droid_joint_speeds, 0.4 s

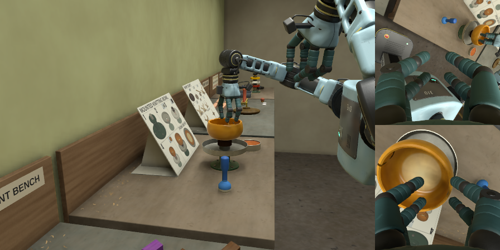R joints 110 60 -91 99 -80 104 102, 469 -295 216, 3 -3 -100, -48 88 -4, 37, tips 18 -27 131, 19 26 130, -19 26 131, -19 -27 131. L joints 130 63 -59 121 -42 98 20, 264 147 423, 27 -46 -85, 42 -74 53, 22, tips 18 19 131, 19 -19 132, -19 -19 131, -19 19 131. Torso joints 672. Camera 353 933 482, 22 -95 -23, -98 -22 -2

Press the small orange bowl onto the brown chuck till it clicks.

[-0.19, 0.07, -0.06, -0.15, -0.10, -0.17, -0.24, 0.66, 0.000, 0.000, 0.000, 0.000, 0.000, 0.000, 0.000, 0.000, 0.000, 0.000, 0.000, 0.000, 0.00, 0.00, 0.00, 0.00, 0.00, 0.00, 0.00, 0.81, 0.000, 0.000, 0.000, 0.000, 0.000, 0.000, 0.000, 0.000, 0.000, 0.000, 0.000, 0.000, 0.000]
